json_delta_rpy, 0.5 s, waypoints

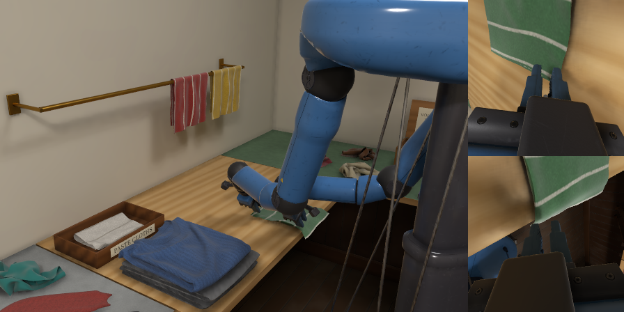R 450 64 49, 37 -47 -80, 49 -63 60, 15. L 594 172 49, 37 -47 -80, -49 63 -60, 15. Base. Camera -796 710 769, 90 -29 -33, -30 -96 2

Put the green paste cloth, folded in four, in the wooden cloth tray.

{"right": {"position": {"x": 25.5, "y": -64.8, "z": 48.3}, "rotation": {"roll": 2.9, "pitch": 2.8, "yaw": 29.3}}, "left": {"position": {"x": -49.4, "y": -4.0, "z": 48.5}, "rotation": {"roll": 3.1, "pitch": 2.9, "yaw": 29.4}}}
